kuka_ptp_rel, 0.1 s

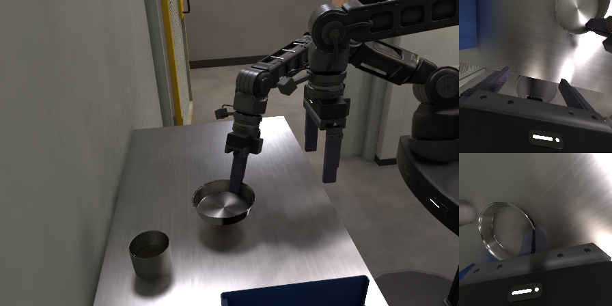R joints 8 58 45 67 -54 63 69, 675 -7 949, 23 23 -94, -47 -82 -32, 4. L joints -49 25 -42 83 -3 81 10, 515 137 1098, 0 0 -100, 0 -100 0, 110. Torso joints 545. Camera 750 789 1514, -7 -86 -50, -99 11 -5

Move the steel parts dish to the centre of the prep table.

R: PTP_REL {A1 0.22, A2 0.29, A3 -0.30, A4 0.28, A5 -0.14, A6 -0.62, A7 -0.02}
R: GRIP(0.0)
